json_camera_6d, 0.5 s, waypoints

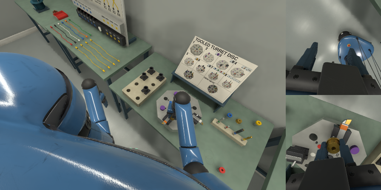R 189 137 807, 0 53 85, -96 -22 14, 31. L -293 62 886, 0 52 85, 97 21 -12, 74. Base. Head 28 58. Camera 1742, 0 -53 -85
{"right": {"position": [0.189, 0.137, 0.807], "rotation": [-0.263, 0.819, -0.511, -0.965, -0.221, 0.141], "gripper": 0.031}, "left": {"position": [-0.293, 0.062, 0.886], "rotation": [0.241, -0.827, 0.507, 0.971, 0.207, -0.123], "gripper": 0.074}, "base": [0.000, 0.000, 0.000], "head": [0.497, 1.016]}

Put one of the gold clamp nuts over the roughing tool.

{"right": {"position": [0.190, 0.142, 0.817], "rotation": [-0.256, 0.823, -0.507, -0.967, -0.217, 0.135], "gripper": 0.020}, "left": {"position": [-0.293, 0.062, 0.885], "rotation": [0.241, -0.828, 0.507, 0.971, 0.207, -0.123], "gripper": 0.074}, "base": [0.000, 0.000, 0.000], "head": [0.497, 1.016]}
